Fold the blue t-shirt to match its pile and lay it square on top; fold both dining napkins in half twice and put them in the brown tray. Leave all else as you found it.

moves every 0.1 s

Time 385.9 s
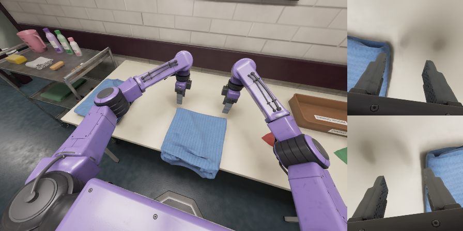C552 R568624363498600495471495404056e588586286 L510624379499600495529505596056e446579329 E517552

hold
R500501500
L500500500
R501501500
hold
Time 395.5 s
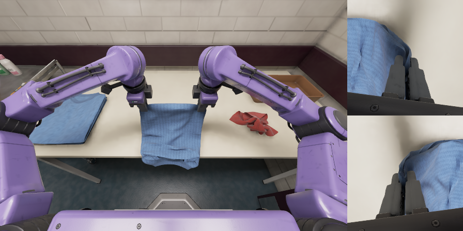C552 R527595335500598518500518402009e600572299 L470595336500598518499482598009e394562295 E500552

R500467483507500500500e506476494 L500467483507500500500
R500467483508500500500e504476494 L500466483507500500500
R500467483508500500500e504476493 L501467482507500500500
R500466484508500500500e502475493 L500466483508500500500
R500468485507500500500e502477493 L500468484507500500500
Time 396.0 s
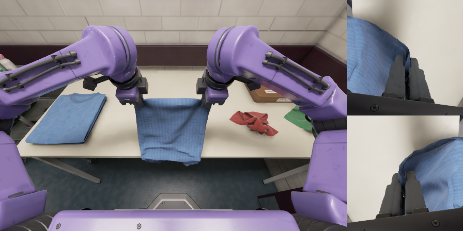C552 R527579328500595530501530405009e602560296 L470579327500595530499470595009e392552291 E500552

R500478490 L500478489505500500500
hold
hold
hold
hold
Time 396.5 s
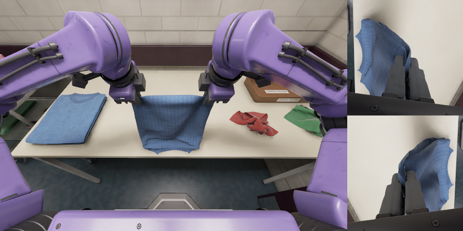C552 R527574325500594534501534406009e603556295 L470574325500594534499466594009e392549289 E500552

R500499499501500500500
hold
L500499500
L500499500
hold
